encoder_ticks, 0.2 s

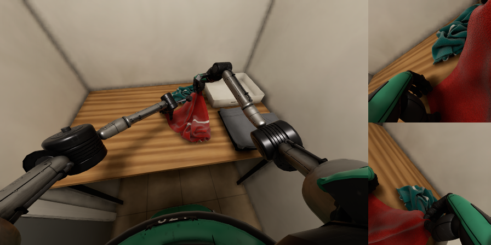R joints 52 18 -23 64 37 -63 -11, 693 -201 131, 8 4 -100, 92 37 9, 0, tips 16 46 121, 22 59 126, 3 56 125, -13 51 121, -28 53 109. L joints 65 4 -80 54 24 -65 76, 635 -20 27, 3 1 -100, -97 -23 -3, 46, tips 15 -16 124, 21 -77 125, 4 -77 125, -13 -78 121, -28 -80 110. Torso joints 307. Base. Head -9 46. Camera 120 -35 562, 63 -9 -77, -15 -99 -1
2636,2249,1783,2777,2465,1329,1925,0,16,46,121,22,59,126,3,56,125,-13,51,121,-28,53,109,2790,2096,1138,2664,2324,1312,2912,46,15,-16,124,21,-77,125,4,-77,125,-13,-78,121,-28,-80,110,307,0,0,2048,1949,2569

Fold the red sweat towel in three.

2636,2249,1783,2777,2465,1329,1925,0,21,77,102,19,35,115,5,45,120,-13,51,121,-28,53,109,2787,2090,1137,2651,2321,1320,2912,46,15,-16,124,21,-77,125,4,-77,125,-13,-78,121,-28,-79,110,307,0,0,2048,1948,2569
